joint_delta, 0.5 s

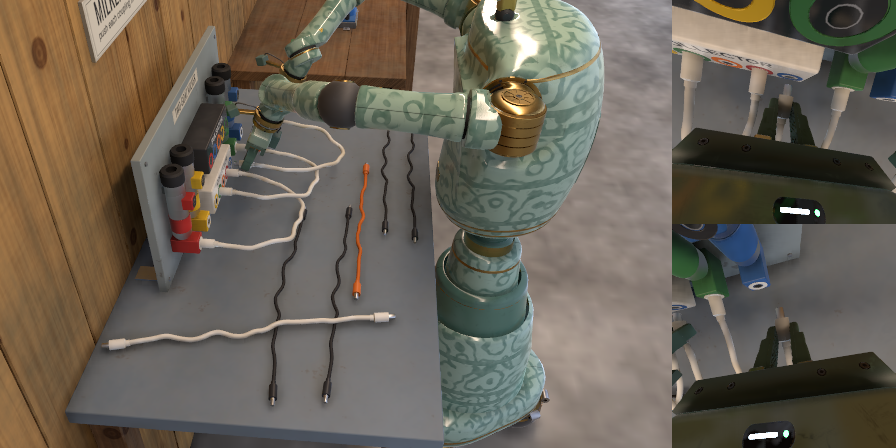R joints 109 35 -123 97 -126 62 -124, 577 -196 106, 42 -1 -91, -1 -100 0, 17. L joints 98 -3 -118 61 -118 66 -126, 612 -24 81, 42 -1 -91, -2 -100 0, 17. Torso joints 350. Base. Camera 311 1288 983, 5 -77 -64, -100 -7 1

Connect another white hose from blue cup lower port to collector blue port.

R499499501497503499497483 L481479507422525496440483 B500500500
